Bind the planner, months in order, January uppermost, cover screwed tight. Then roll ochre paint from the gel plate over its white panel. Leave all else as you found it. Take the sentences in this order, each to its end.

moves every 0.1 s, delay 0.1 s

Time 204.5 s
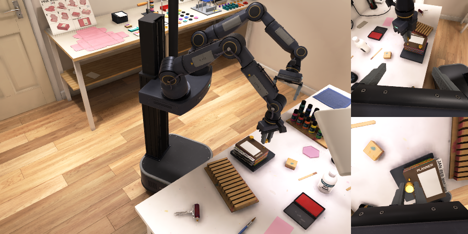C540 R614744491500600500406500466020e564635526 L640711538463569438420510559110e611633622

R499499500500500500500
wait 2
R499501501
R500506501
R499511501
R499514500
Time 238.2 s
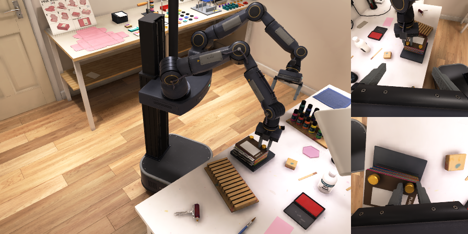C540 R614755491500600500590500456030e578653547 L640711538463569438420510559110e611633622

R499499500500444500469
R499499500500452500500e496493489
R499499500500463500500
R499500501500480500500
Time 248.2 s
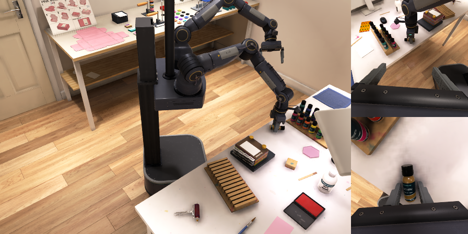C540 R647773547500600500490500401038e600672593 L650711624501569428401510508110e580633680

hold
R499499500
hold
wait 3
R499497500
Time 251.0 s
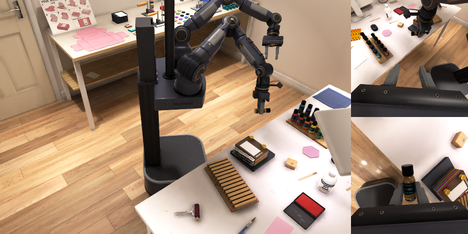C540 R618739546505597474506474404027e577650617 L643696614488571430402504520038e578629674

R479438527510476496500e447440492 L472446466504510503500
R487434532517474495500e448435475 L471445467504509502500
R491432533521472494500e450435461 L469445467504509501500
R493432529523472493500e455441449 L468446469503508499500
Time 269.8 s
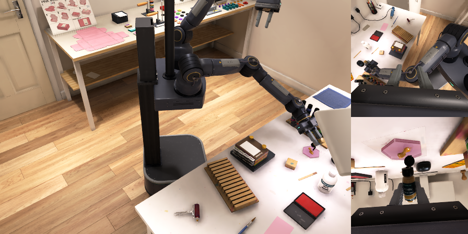C540 R687754498544546423587500550027e603692583 L609637581473579444415508553036e560611654

hold
hold
hold
hold
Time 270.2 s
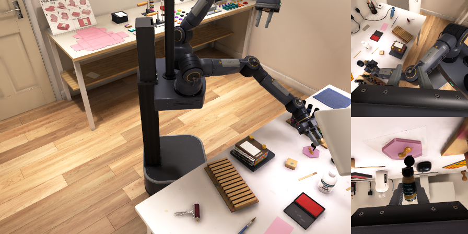C540 R687754497544547423587500550027e603692583 L609637581473579444415508552036e560611654

Re501496497
Re503493494
Re503488492
Re503487491
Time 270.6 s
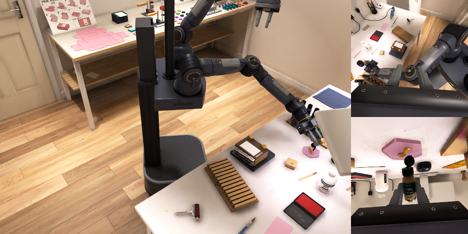C540 R687754497544547423587501550027e604690582 L609637581473579444415508552036e560611654

Re503489491
Re503489490
Re504489488
R499498500e503490489
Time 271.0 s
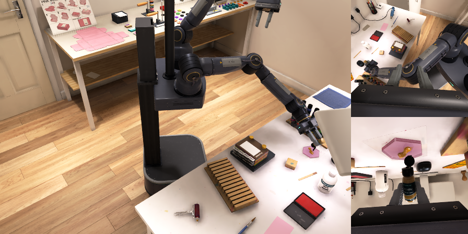C540 R687754498544546423587501550027e605685579 L609637581473578444415508553036e560611654

R499496500
R498491501
R498485501
R492477499502501500500
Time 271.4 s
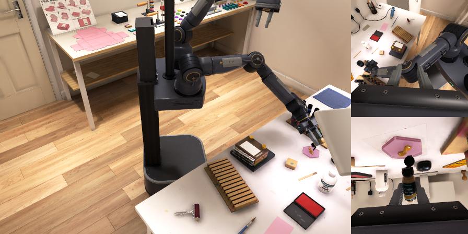C540 R687753497544547423587500550027e606682577 L609637581473579444415508553036e560611654

R480471496507502501500
R466467494514504502500
R451466494521507502500
R444466498525509503500
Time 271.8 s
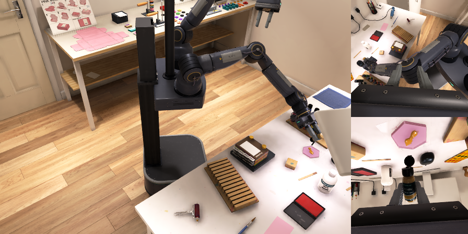C540 R680743496541554427588497547027e604665577 L609637581473578444415508553036e560611654

R444467505527509503500
R446465511528509504500
R448462517529509504500
R451458523530509504500
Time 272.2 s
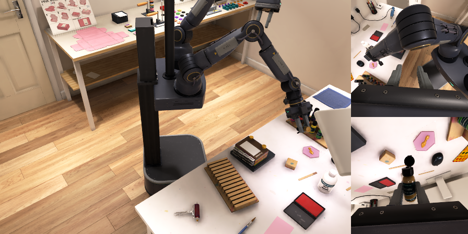C540 R658729497531579447593486533027e590630558 L609637581473578444415508553036e560611654

R456458529530509503500
R459456533530509503500
R461455537530509504500
R462454541530510505500
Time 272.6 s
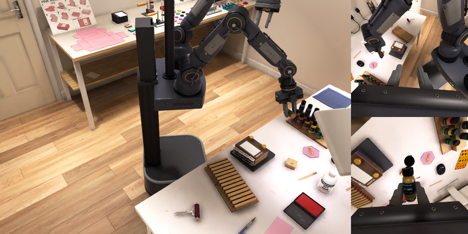C540 R640713508523595480597480514027e565611538 L609637581473579444415508553036e561611654

R464454543530510504500
R465452546531509504500
R466452547531509504500
R467453546530509504500
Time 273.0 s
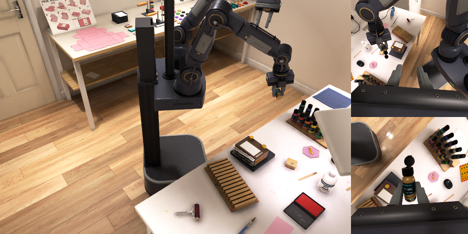C540 R625694525518597518598483493027e545604532 L609637581473578444415507553036e561611654

R467453545530509504500
R465452545530510504500
R464453544530509504500
R464455540527508503500
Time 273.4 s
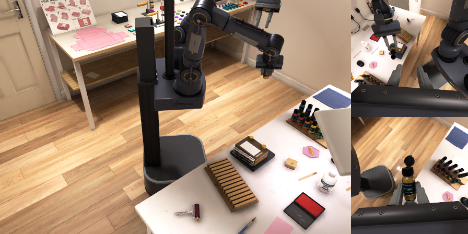C540 R612676543518583553597495475027e529602531 L609637581473579444415507553036e561611654

R466460533522506503500
R470466527515505502500
R480478517508502501500
R489488509
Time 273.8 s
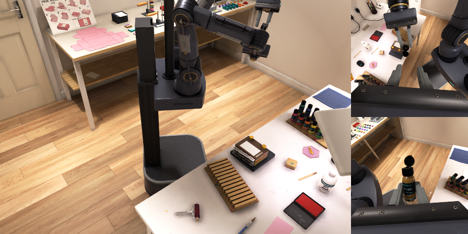C540 R598660556522564574594507466027e512602531 L609637581473579444415508553036e561611654

hold
hold
hold
R498499500500500500504 L497502499500500500464
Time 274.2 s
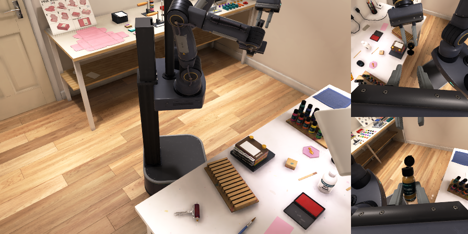C540 R596657558521562576594508466027e509603531 L609637581473579444415507552036e561611654

L496507497
R499499501 L494516492
L493523489
L492527486
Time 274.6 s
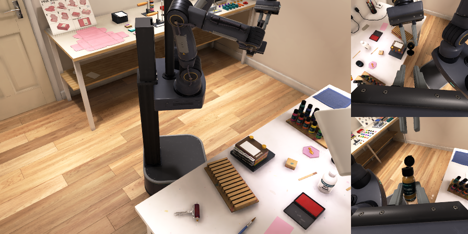C540 R596657558521562576594509466027e509603531 L608640579472579444415507552012e560611654

L492526487
L492519489
L493510491
L492499490
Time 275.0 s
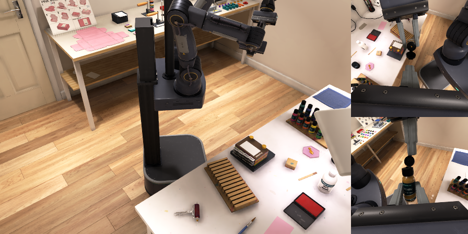C540 R596657558521562576594509466027e509603531 L605651573472579445415507553000e559610654

L490491489
L489486487
L489485487499500500500
L489487488
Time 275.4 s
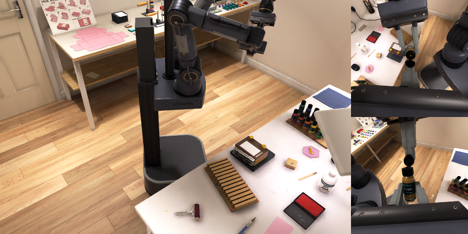C540 R596657558521562576594509466027e509603531 L602648568473579445415507552000e558610651

L490489490
L492493492
L495499495
L496505495
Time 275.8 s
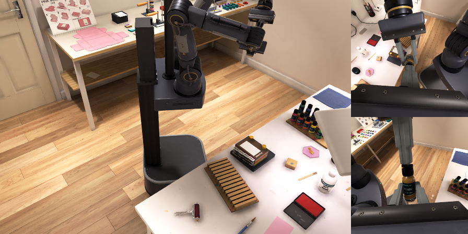C540 R596657558521562576594509466027e509603531 L599644564472578444415508553000e557610649

L495509494
L494510494
L495508495
L495507495
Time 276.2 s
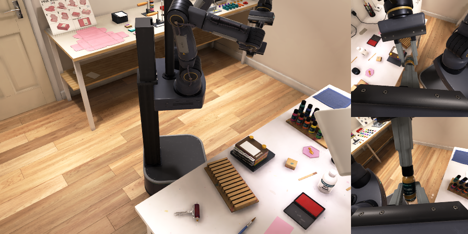C540 R596658558521563575594509466027e509603531 L598646562473578444415508552000e557609649

hold
hold
L498504500
L501500506500500500536
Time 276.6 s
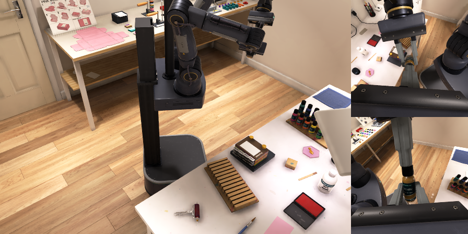C540 R595658557521563575594509466027e509603531 L598646562473578444415508552000e557609648

L508493517500500500500
L515485529500500500500
L519479536
L517478535
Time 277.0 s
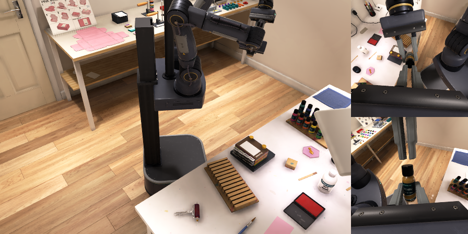C540 R596657558521562576594509466027e509603531 L601643568472578444415508552016e558610651

L513483526499500501500
L507490516
L502496507
hold
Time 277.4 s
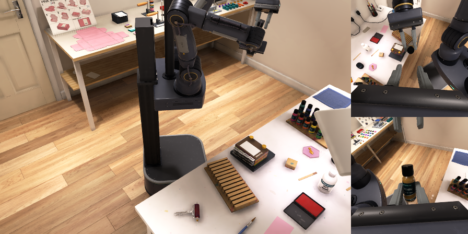C540 R596657558521562576594509466027e509603531 L607637579472577443415508552036e560611654

hold
R502502500501500500507 L499496503499501498500
R506507500501500501500 L500490506497502497500
R516518499502501503500 L502478512493505493500
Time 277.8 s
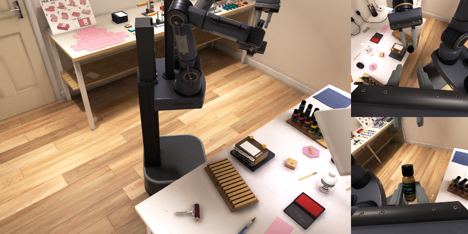C540 R596657558521562576594509466027e509603531 L607636579472577443415508553036e560611654

R526530497503501506500 L504468518490507490500
R534543495502503509500 L504461523488508488500
R538553494500505512500 L502462523489508487500
R536558494497508514500 L500474517492505491500
